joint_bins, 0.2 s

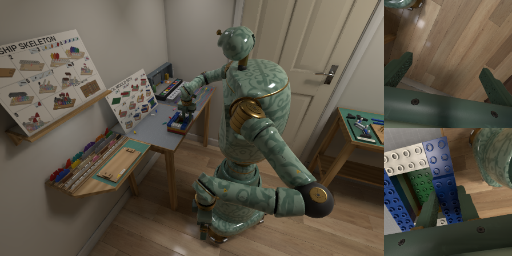R joints 57 49 -67 131 106 -124 42, 358 -194 78, 0 -2 -100, -97 25 0, 31. L joints -62 54 56 135 101 -102 44, 215 469 84, 0 0 -100, 0 100 0, 110. Torso joints 280. Base. Camera 227 824 792, 8 -79 -61, -100 -10 0

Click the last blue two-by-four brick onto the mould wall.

122 130 131 127 122 133 122 1 128 128 128 128 128 128 128 255 128 128 128 128
